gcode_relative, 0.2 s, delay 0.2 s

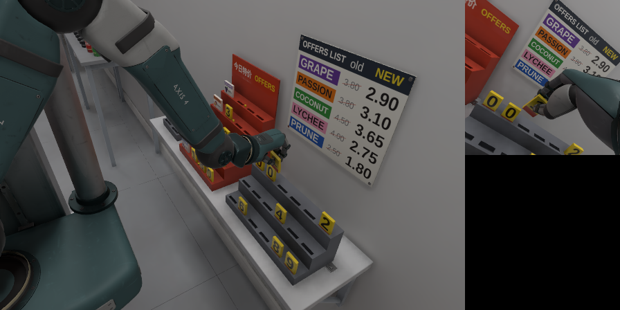R -22 599 224, -14 48 -87, 3 88 48, 4, tips 15 35 124, 23 55 126, 6 54 126. Base. Camera 440 173 688, -68 43 -60, 52 85 2

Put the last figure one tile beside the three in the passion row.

G91 G1 X0.0 Y0.0 Z0.0 A0.0 B0.0 C0.0 S0.0
M100 (base) -35.5 0.0 0.0
